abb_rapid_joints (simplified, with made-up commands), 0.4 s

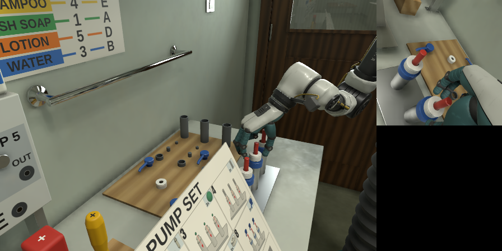R joints -8 19 124 -3 -84 37, 382 -340 130, 0 0 -100, 87 -50 0, 41, tips 15 18 124, 24 75 125, 6 75 125, -10 40 61, -22 40 55. Torso joints 374. Base. Camera 891 59 515, -53 -73 -43, -81 59 -3
MoveAbsJ [-7.7,18.7,123.8,-3.4,-84.0,37.3], v10, fine, tool0;
g_MoveTo 41.5;
Set_thumb [14.7,18.4,124.4];
Set_index [23.5,75.0,125.4];
Set_middle [5.9,74.9,125.2];
Set_ring [-9.9,40.1,61.1];
Set_little [-21.7,40.0,54.8];
Set_torso [374.0];
Set_base [0.0,0.0,0.0];

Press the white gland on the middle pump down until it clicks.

MoveAbsJ [-7.4,18.4,123.8,-3.6,-84.3,37.0], v10, fine, tool0;
g_MoveTo 41.0;
Set_thumb [14.7,19.2,124.4];
Set_index [23.6,75.0,125.5];
Set_middle [5.8,75.2,125.2];
Set_ring [-9.8,40.1,64.9];
Set_little [-21.2,38.9,59.3];
Set_base [0.2,0.0,0.0];
